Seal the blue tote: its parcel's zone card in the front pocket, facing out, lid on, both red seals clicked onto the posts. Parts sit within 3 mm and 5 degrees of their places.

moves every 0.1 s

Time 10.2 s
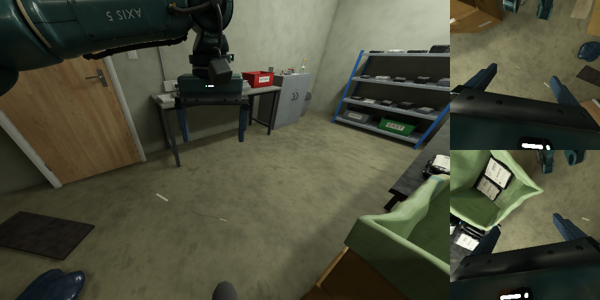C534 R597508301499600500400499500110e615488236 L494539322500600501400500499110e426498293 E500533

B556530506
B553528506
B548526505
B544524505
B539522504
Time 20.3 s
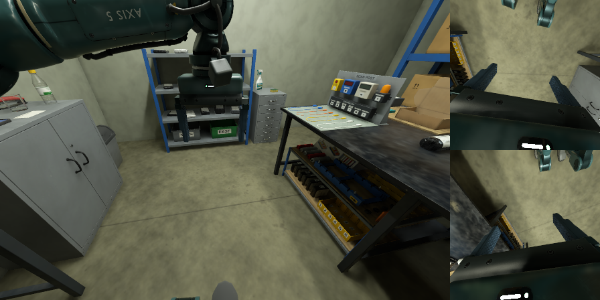C534 R597508301499600500400499500110e615488234 L494539322500600501400500499110e426498289 E500533

B567507484
B569507484
B571507483
B572507482
B574507482
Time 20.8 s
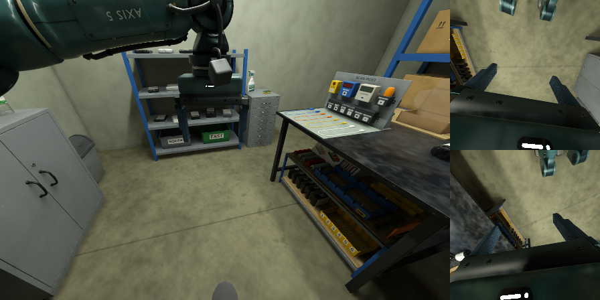C534 R597508301499600500400499500110e615488236 L494539322500600501400500499110e426498293 E500533

B575507482
B576507481
B577507481
B578507481
B578508481
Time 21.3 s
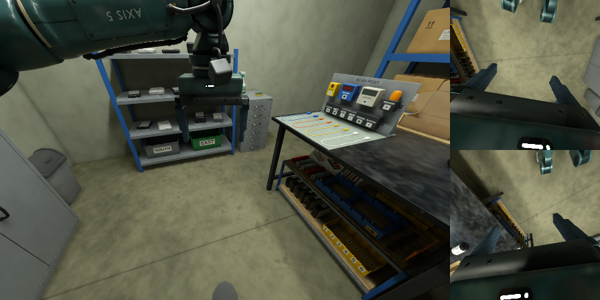C534 R597508301499600500400499500110e615488233 L494539322500600501400500499110e426498288 E500533

B579508481
B579507481
B580507481
B579507480
B579508480
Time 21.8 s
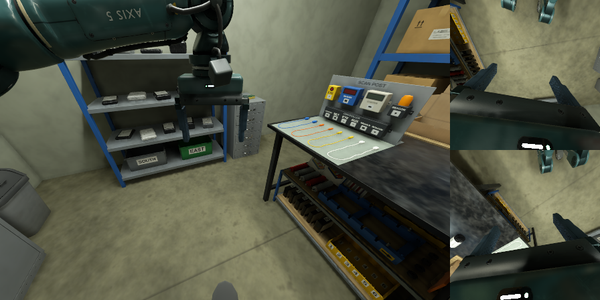C534 R597508301499600500400499500110e615488233 L494539322500600501400500499110e426498288 E500533

B578508481
B578508482
B577507481
B576507481
B575507482
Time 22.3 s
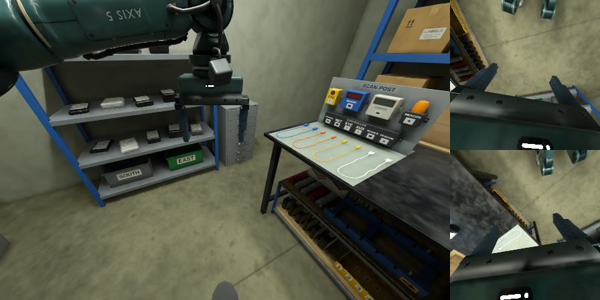C534 R597508301499600500400499500110e615488233 L494539322500600501400500499110e426498289 E500533

B574507482
B572507482
B570507483
B569506484
B567506484
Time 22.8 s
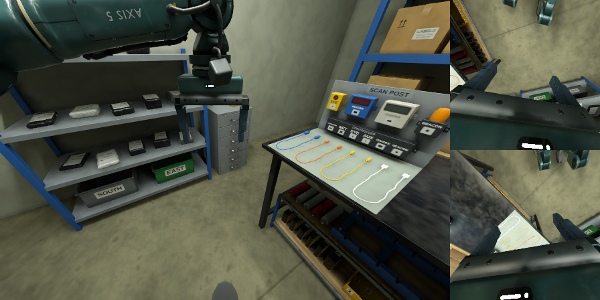C534 R597508301499600500400499500110e615488233 L494539322500600501400500499110e426498289 E500533

B565506484
B562506484
B560506485
B558506486
B556506487
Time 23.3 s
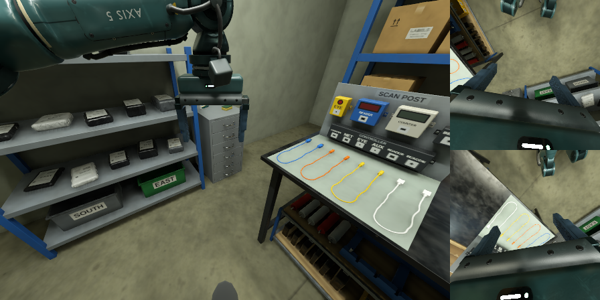C534 R597508301499600500400499500110e615488234 L494539322500600501400500499110e426498290 E500533

B552505487
B549505488
B547505489
B544505489
B541504490
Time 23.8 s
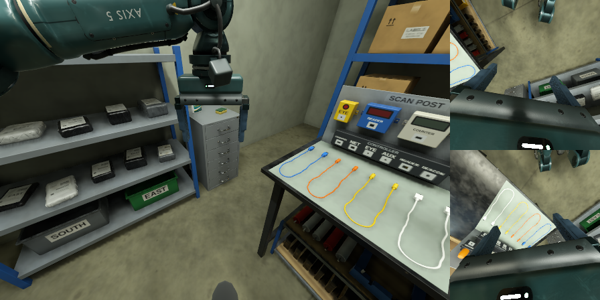C534 R597508301499600500400499500110e615488234 L494539322500600501400500499110e426497290 E500533

B537504491
B534503492
B530503492
B527503493
B524503494
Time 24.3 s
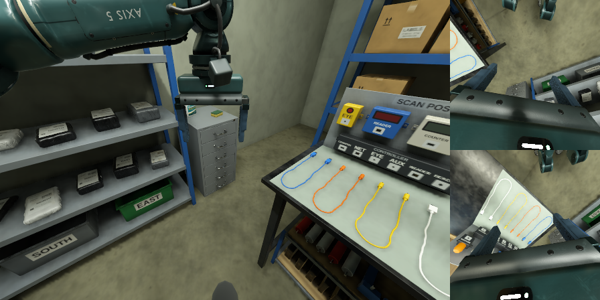C534 R597508301499600500400499500110e615488235 L494539322500600501400500499110e426498292 E500533

B520502495
B516502496
B512501497
B509501498
B506500499
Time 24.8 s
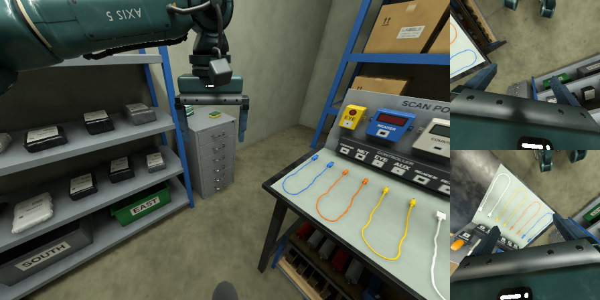C534 R597508301499600500400499500110e615488236 L494539322500600501400500499110e426498293 E500533

hold
hold
hold
hold
hold
R500499500 L500499500
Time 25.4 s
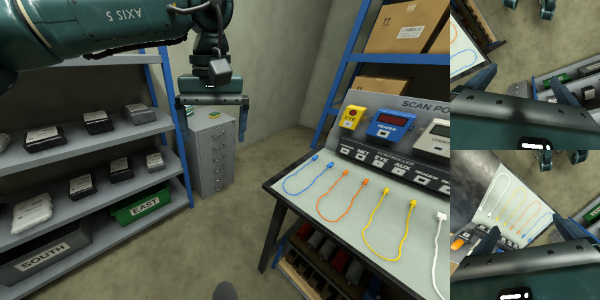C534 R597508301499600500400499500110e615488236 L494539322500600501400500499110e426498293 E500533

R500496500e500496500 L500496500e500496500
R500491500e500490500 L500491500e500490500
R500485500e500484500 L500484500e500484500
R500479500e500480500 L500479500e500480500
R500474500e498476501 L500474500e501477500
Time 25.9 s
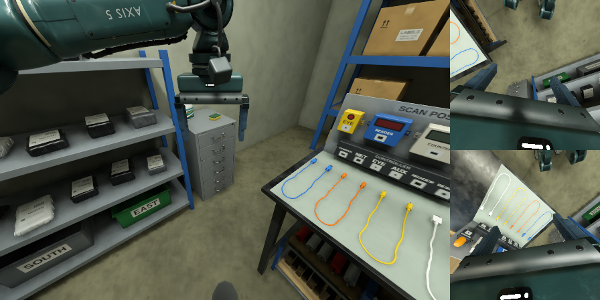C534 R597508301499600500400499500110e615487236 L494539322500600501400500499110e426496293 E500533

R500473500e498476501 L500473500e501476499
R500476500e499478501 L500476500e501478499
R500479500e500479500 L500479500e500479500
R500479500e500479500 L500479500e500479500
R500480500e500479500 L500480500e500479500
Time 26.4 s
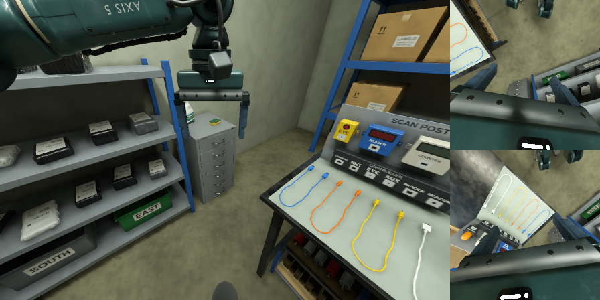C534 R597506301499600500400499500110e614486237 L494537322500600501400500500110e427496293 E500533

R500480500e500479500 L500480500e500479500
R500479500e500479500 L500479500e500479500
R500479500e500479500 L500479500e500479500
R500480500e500480500 L500480500e500480500
R500480500e500480500 L500480500e500480500
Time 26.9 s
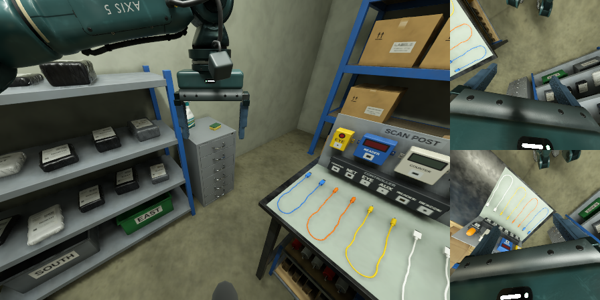C534 R597506301499600500400499500110e614486237 L494537322500600501400500499110e427496293 E500533

R500480500e500480500 L500480500e500480500
R500481500e501480500 L500481500e500480501
R500480500e501479500 L500479500e500479500
R500479500e500479500 L500479500e500479500
R500480500e500480500 L500480500e500480500
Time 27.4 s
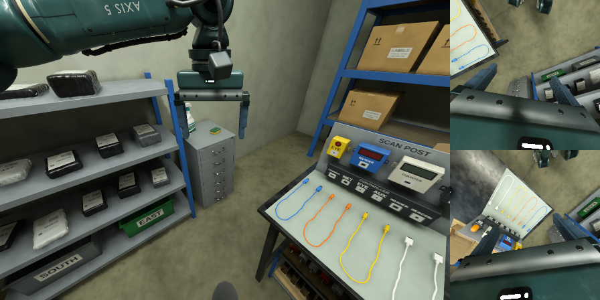C534 R597506301499600500400499500110e614486237 L494537322500600501400500499110e427496293 E500533

R500484500e502482499 L500485500e499482501
R500491500e503487499 L500491500e498486501
hold
hold
R500499500
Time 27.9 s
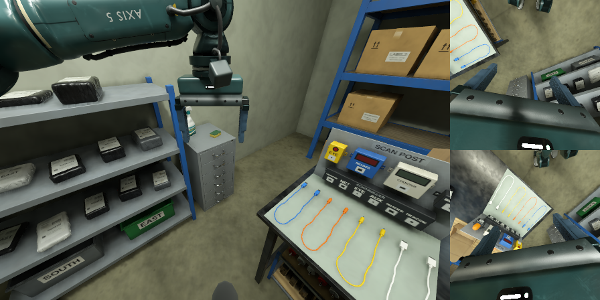C534 R597508301499600500400499500110e615488236 L494540322500600501400500499110e426498293 E500533

hold
L500499500
hold
B502502498
B505504494
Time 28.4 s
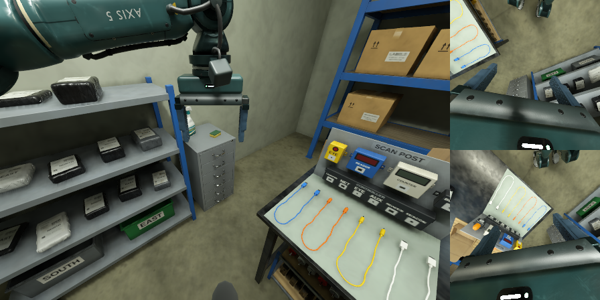C533 R597508301499600500400499500110e615488236 L494539322500600501400500499110e426498293 E500533

B508508490
B511511487
B515513484
B518516480
B521518477
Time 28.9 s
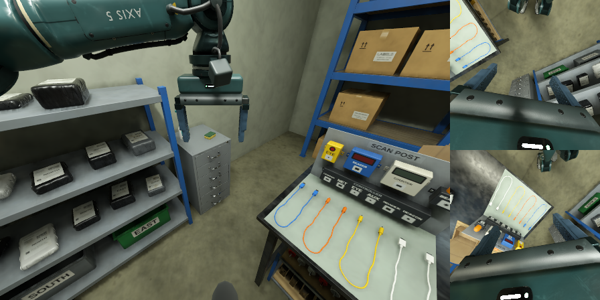C534 R597508301499600500400499500110e616488236 L494539322500600501400500499110e427498291 E500533

R500500501 B524521474
B527523471
B529526468
B531527465
B534529462
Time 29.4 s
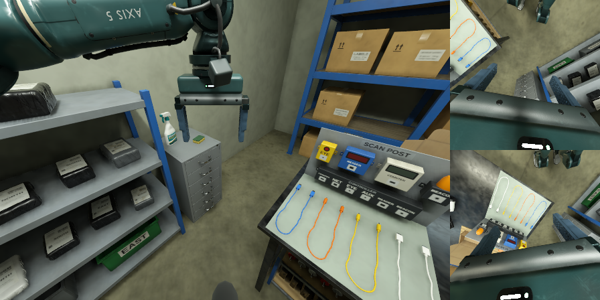C534 R597508301499600500400499500110e616488236 L494539322500600501400500499110e427498290 E500533

B536531460
B538533458
B540535456
B542536454
B544537452
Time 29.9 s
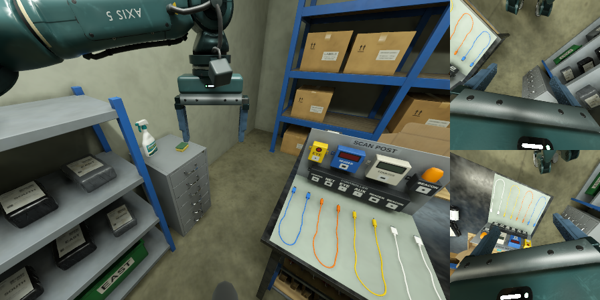C533 R597508301499600500400499500110e617488236 L494539322500600501400500499110e427498290 E500533

B545537451
B545538451
B546538450
B547539449
B547539449
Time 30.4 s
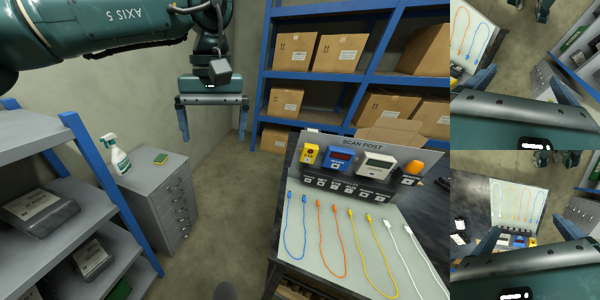C533 R597508301499600500400499500110e615488237 L494539322500600501400500499110e426498293 E500533

B546540449
B546539449
B546539450
B545538451
B544537452
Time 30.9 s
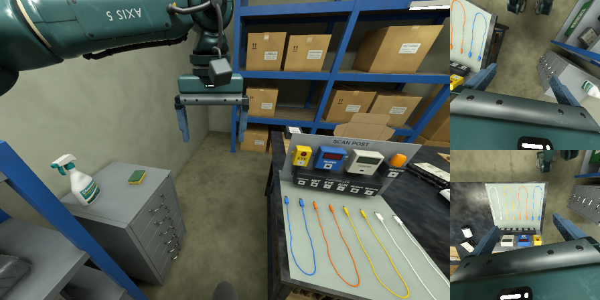C534 R597508301499600500400499500110e617488236 L494539322500600501400500499110e427497289 E500533

B543536454
B541535455
B539534457
B537532459
B536530461
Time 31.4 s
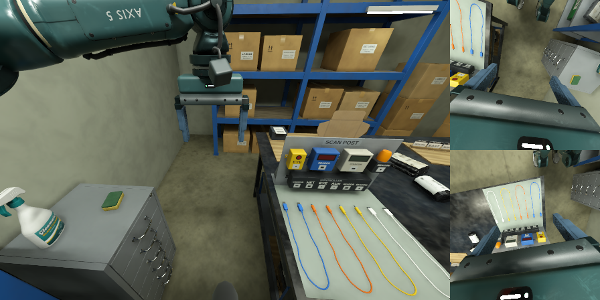C534 R597508301499600500400499500110e615488236 L494539322500600501400500499110e426497293 E500533

B533528463
B531527466
B528525469
B525522472
B522519475
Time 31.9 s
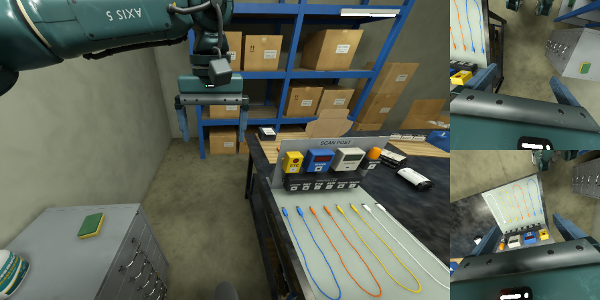C534 R597508301499600500400499500110e616488236 L494539322500600501400500499110e427497291 E500533

B519517478
B516515482
B514512485
B511509489
B507506492
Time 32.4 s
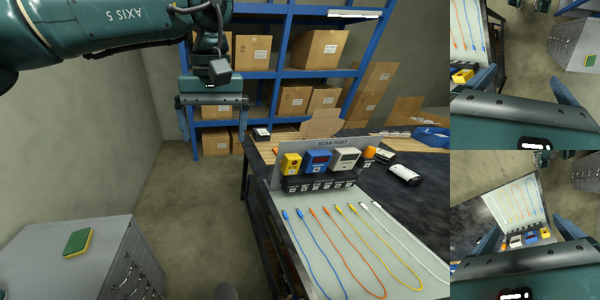C534 R597508301499600500400499500110e615488236 L494539322500600501400500499110e427497293 E500533

B503504496
hold
hold
hold
hold
